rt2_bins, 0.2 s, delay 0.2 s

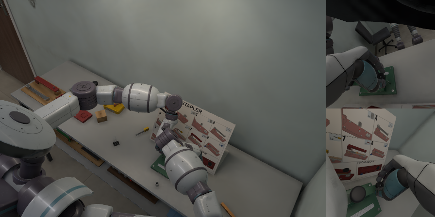R 668 -330 112, 0 -1 -100, 68 -73 1, 19, tips 22 37 153, 34 77 154, 9 77 155. L 670 -169 112, -1 0 -100, 95 32 -1, 18, tips 22 -38 153, 34 -75 154, 9 -78 154. Base. Camera -37 -653 1250, 58 40 -71, 58 -82 1

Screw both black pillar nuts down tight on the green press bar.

0 127 128 129 129 129 147 207 128 127 128 128 129 128 127 129 128 128 128 129 128 128 146 209 128 129 127 129 127 128 128 127 128 128 128 128
